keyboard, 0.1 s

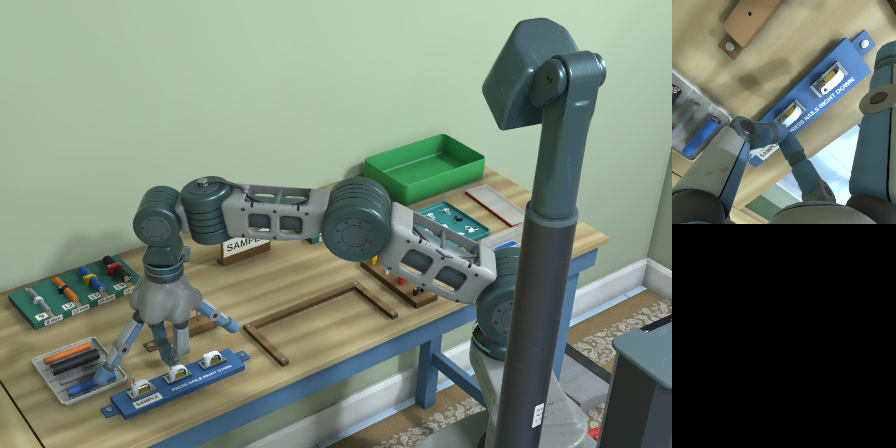R -239 1026 1263, -1 100 0, 59 1 -81, 0, tips 0 -8 157, 117 0 145, 0 4 156, -117 0 144. Base. Camera 1091, 1 52 85, 100 -3 0

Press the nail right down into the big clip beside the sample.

> thumb 0 1 0 index 1 0 -1
